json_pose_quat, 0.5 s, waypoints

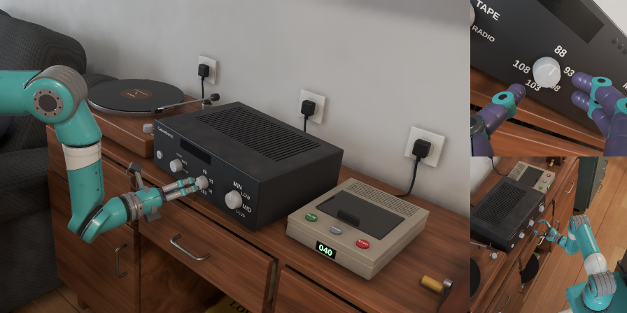R 166 -526 50, 58 -82 4, -64 -42 64, 40, tips 0 -28 122, 10 27 123, -10 27 123. Camera -783 -546 603, 89 -8 -44, -4 -100 8
{"arm": {"position": [0.166, -0.526, 0.050], "rotation": [0.530, 0.686, -0.089, 0.489], "gripper": 0.040, "thumb": [0.000, -0.028, 0.122], "index": [0.010, 0.027, 0.123], "middle": [-0.010, 0.027, 0.123]}}

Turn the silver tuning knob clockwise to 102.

{"arm": {"position": [0.183, -0.547, 0.049], "rotation": [0.528, 0.686, -0.086, 0.493], "gripper": 0.030, "thumb": [0.000, -0.021, 0.122], "index": [0.010, 0.021, 0.123], "middle": [-0.010, 0.021, 0.123]}}
